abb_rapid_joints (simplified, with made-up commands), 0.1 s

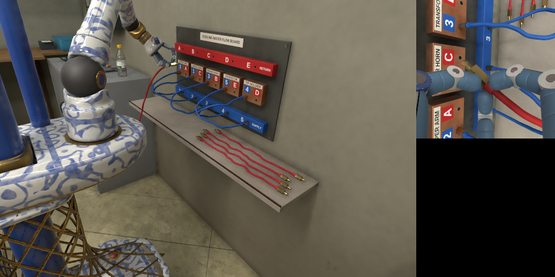R joints -42 39 17 81 -60 77 -64, 522 322 1078, 58 -44 -69, -56 41 -72, 12, tips 0 -14 131, 12 5 132, -12 7 133. Torso joints 576. Base. Camera -92 -741 1314, 56 69 -46, 79 -61 4
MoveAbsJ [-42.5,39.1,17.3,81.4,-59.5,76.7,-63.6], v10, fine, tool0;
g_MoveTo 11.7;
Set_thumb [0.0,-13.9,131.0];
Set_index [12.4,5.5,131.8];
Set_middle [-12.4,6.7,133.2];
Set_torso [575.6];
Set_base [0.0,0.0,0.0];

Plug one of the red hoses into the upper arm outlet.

MoveAbsJ [-41.4,42.4,18.0,79.4,-63.2,69.3,-68.9], v300, fine, tool0;
g_MoveTo 0.0;
Set_thumb [0.0,-14.6,132.1];
Set_index [-0.3,3.7,122.9];
Set_middle [0.8,3.8,123.8];
Set_base [0.0,0.2,0.0];
